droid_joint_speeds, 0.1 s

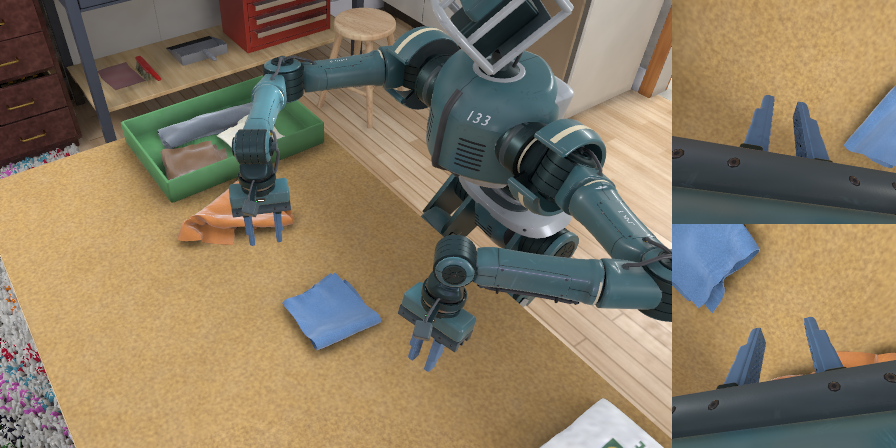R joints 91 19 -83 75 -88 93 -12, 532 -52 116, 1 10 -99, 93 -36 -3, 42. L joints 115 72 -110 115 -91 84 60, 433 341 120, 19 4 -98, 30 -95 2, 22. Torso joints 281. Base. Camera 871 787 999, -37 -62 -69, -86 51 1

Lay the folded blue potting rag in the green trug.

[-0.04, -0.45, -0.03, -0.34, 0.00, -0.03, -0.39, 0.61, -0.01, 0.26, 0.05, 0.00, -0.02, -0.09, -0.80, 0.83, 0.000, 0.000, 0.000, 0.00]
